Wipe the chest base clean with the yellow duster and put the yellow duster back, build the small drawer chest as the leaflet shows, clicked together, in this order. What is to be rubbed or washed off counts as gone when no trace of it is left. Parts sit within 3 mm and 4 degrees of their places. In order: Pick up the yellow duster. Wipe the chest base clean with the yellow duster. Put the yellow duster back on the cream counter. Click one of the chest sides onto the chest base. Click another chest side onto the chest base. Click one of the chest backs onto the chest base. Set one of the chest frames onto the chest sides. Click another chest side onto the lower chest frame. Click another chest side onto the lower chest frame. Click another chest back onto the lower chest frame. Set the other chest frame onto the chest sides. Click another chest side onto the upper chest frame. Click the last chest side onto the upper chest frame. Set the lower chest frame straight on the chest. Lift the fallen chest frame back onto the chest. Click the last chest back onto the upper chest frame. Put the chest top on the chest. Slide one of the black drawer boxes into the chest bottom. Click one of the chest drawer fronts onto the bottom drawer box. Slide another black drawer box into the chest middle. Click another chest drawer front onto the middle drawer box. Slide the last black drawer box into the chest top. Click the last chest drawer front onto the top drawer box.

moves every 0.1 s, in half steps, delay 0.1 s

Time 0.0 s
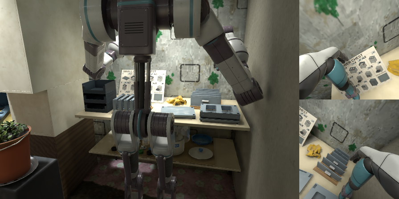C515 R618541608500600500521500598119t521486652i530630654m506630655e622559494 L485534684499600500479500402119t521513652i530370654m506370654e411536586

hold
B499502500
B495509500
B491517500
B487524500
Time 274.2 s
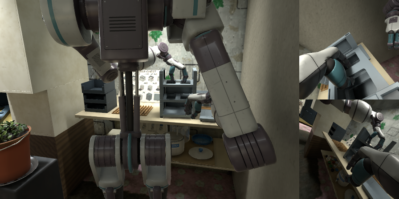C515 R559597526482594530454465582018t521538653i530578654m506577654e570571380 L549564600502600499401502516041t521472653i530411654m505410655e442532536

R502498500497504497500 L500442500
L500418500i500501500
L500398500
L500390500
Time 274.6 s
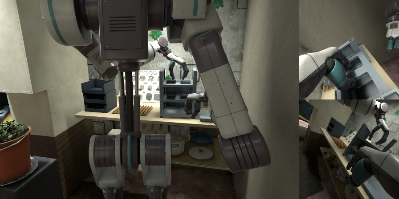C515 R559597526485595529456468584018t521538653i530578654m506577654e569571380 L550550600502600500401502516045t521474654i530409655m505409655e442525539

L500402498e497444528
L498426500e482440531
L483452502498498500500e470460521
L464466503496492499500
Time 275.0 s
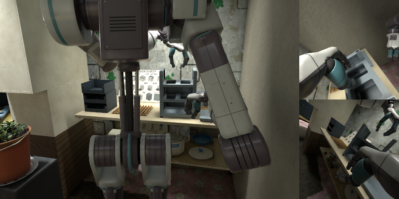C515 R559597526485595529456468584018t521538653i530578654m506577654e569571380 L549531600502600500401502516044t521474654i530410655m505409655e439515545

L435470503493484496500
L409466502491476494500
L386464501489470493500
L376464500490464491500
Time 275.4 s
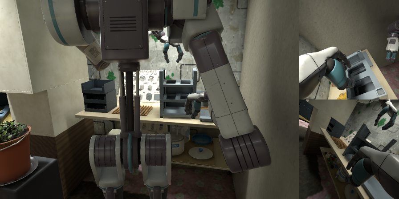C515 R559597526485595529456468584018t521538653i530578654m506577654e569571380 L534525600505600496400505502044t521474654i530410655m505409655e423518543

L372466501488460489500
L370470499487456486500
L369472496487454486500
L370474494489454487500
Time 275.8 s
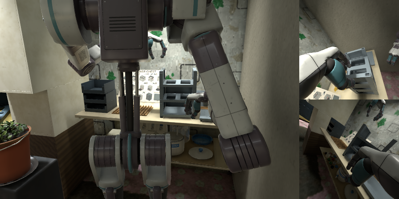C515 R559597526485595529456468584018t521538653i530578654m506577654e569571380 L508517600516598491405513471044t521474654i530410655m505409655e399525534

L368476492491454485500
L368480492492454484500
L369482490494454482500
L369486488496456484500
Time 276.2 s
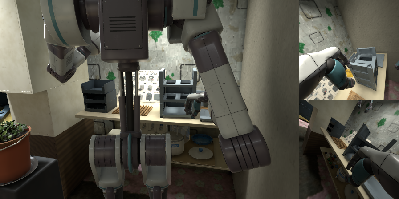C515 R559597526485595529456468584018t521538653i530578654m506577654e569571380 L481512599530595493422521440044t521474654i530410655m505409655e376531519

L368486486498458485500
L372486485498462485500
L378486486499468487500
L389488489500474492500
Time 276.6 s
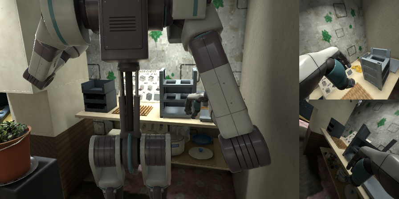C515 R559597526485595529456468584018t521538653i530578654m506577654e569571380 L454508596542591503446527420044t521474654i530410655m505409655e357534500

L413490493499484496500
L439492495499494498500
L461494499
L475498500
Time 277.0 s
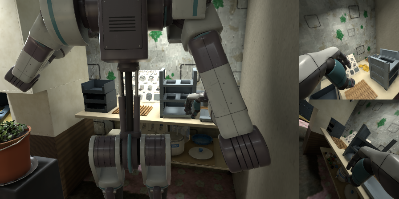C515 R559597526485595529456468584018t521538653i530578654m506577654e569571380 L437506595545589507456529415044t521474654i530410655m505409655e349532491

L488500499
hold
hold
hold
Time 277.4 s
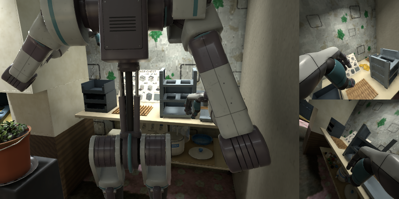C515 R559597526485595529456468584018t521538653i530578654m506577654e569571380 L435506594545589507456529415044t521474654i530410655m505409655e348532491

hold
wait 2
R500496502
R499494504
R499494504
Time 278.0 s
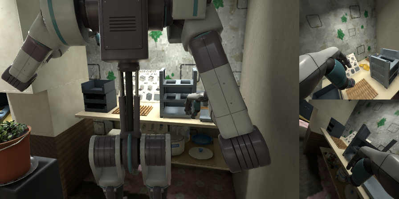C515 R559596527485595529456468584018t521538653i530578654m506577654e569572381 L435506594545589507455529415044t521474654i530410655m505409655e348532491

R500496502
hold
hold
hold
B503501496
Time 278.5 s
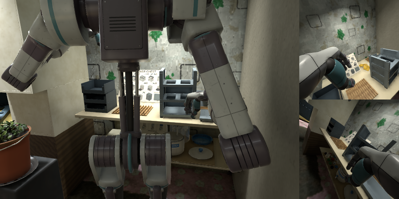C515 R559596527485595529456468584018t521538653i530578654m506577654e569572381 L435506594545589507455529415044t521474654i530410655m505409655e348532491

B511503484
B521506468
B532508453
B540509442
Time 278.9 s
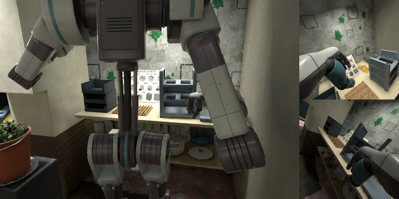C515 R564595528488595530463467587018t521538653i530578654m506577654e563572382 L446505605545589504449529419044t521474654i530410655m505409655e351532510

B547510433
B550511428
B550511427
B548511430
